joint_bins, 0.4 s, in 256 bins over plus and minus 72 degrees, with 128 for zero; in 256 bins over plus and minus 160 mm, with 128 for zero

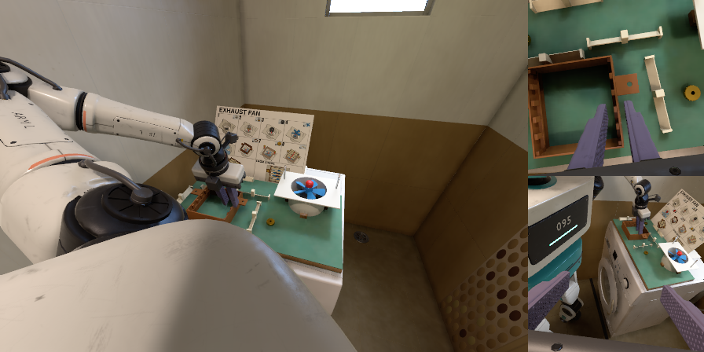R joints 93 54 -52 101 -35 92 -47, 335 -119 442, -26 77 -58, 92 38 8, 128. L joints 59 126 -81 130 -102 57 -122, 234 550 95, 19 20 -96, 71 -70 0, 24. Torso joints 402. Base. Head 63 36. Camera 110 78 537, 37 72 -58, 89 -46 0

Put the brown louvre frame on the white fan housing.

128 128 128 128 128 128 128 255 128 122 116 126 115 121 136 47 128 128 128 128 128 128
